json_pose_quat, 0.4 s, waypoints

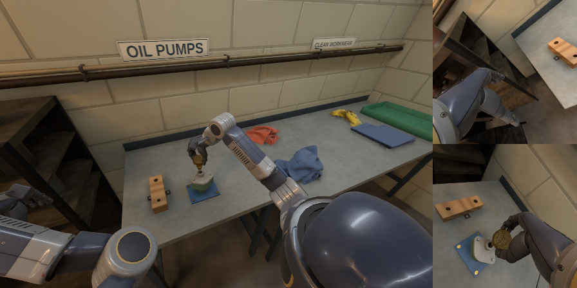R 576 -277 194, 1 0 -100, 97 23 1, 45, tips 15 16 124, 25 75 125, 6 76 125, -10 42 56, -22 41 51. L 547 208 253, 0 0 -100, -99 15 0, 96, tips 15 12 123, 21 -106 124, 4 -106 125, -13 -107 122, -28 -104 102. Base. Camera 106 -51 666, 66 -44 -60, -56 -83 0
{"right": {"position": [0.576, -0.277, 0.194], "rotation": [0.003, 0.622, 0.783, 0.004], "gripper": 0.045, "thumb": [0.015, 0.016, 0.124], "index": [0.025, 0.075, 0.125], "middle": [0.006, 0.076, 0.125], "ring": [-0.010, 0.042, 0.056], "little": [-0.022, 0.041, 0.051]}, "left": {"position": [0.547, 0.208, 0.253], "rotation": [0.002, 0.653, -0.757, -0.001], "gripper": 0.096, "thumb": [0.015, 0.012, 0.123], "index": [0.021, -0.106, 0.124], "middle": [0.004, -0.106, 0.125], "ring": [-0.013, -0.107, 0.122], "little": [-0.028, -0.104, 0.102]}, "base": [0.000, 0.000, 0.000]}

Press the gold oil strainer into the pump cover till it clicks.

{"right": {"position": [0.575, -0.278, 0.184], "rotation": [0.002, 0.621, 0.784, 0.001], "gripper": 0.030, "thumb": [0.019, 0.055, 0.111], "index": [0.022, 0.053, 0.119], "middle": [0.006, 0.055, 0.118], "little": [-0.021, 0.041, 0.051]}, "left": {"position": [0.548, 0.210, 0.252], "rotation": [0.003, 0.653, -0.757, -0.001]}, "base": [0.000, -0.001, 0.000]}
